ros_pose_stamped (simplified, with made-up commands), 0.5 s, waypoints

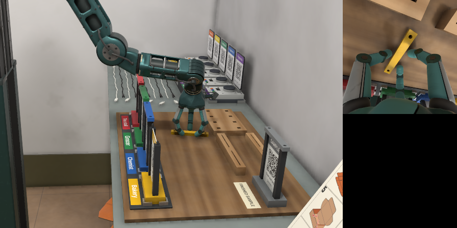R 515 15 31, 0 -1 -100, -22 -98 1, 42, tips 0 -30 152, 25 14 153, -26 15 152. Base. Camera 202 -1348 633, 16 92 -36, 99 -16 5
pose: {position: {x: 0.5150, y: 0.0151, z: 0.0312}, orientation: {x: 0.994, y: -0.111, z: -0.001, w: 0.003}}
gripper: {position: 0.0425}
thumb: {thumb_x: 0.0000, thumb_y: -0.0298, thumb_z: 0.1523}
index: {index_x: 0.0251, index_y: 0.0145, index_z: 0.1527}
middle: {middle_x: -0.0258, middle_y: 0.0149, middle_z: 0.1523}
base: {forward: 0.0000, left: 0.0000, turn_left: 0.000}

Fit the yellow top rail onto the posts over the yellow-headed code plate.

pose: {position: {x: 0.5150, y: 0.0151, z: 0.0271}, orientation: {x: 0.994, y: -0.111, z: 0.000, w: 0.003}}
gripper: {position: 0.0107}
thumb: {thumb_x: 0.0000, thumb_y: -0.0151, thumb_z: 0.1507}
index: {index_x: 0.0096, index_y: 0.0057, index_z: 0.1498}
middle: {middle_x: -0.0119, middle_y: 0.0069, middle_z: 0.1496}
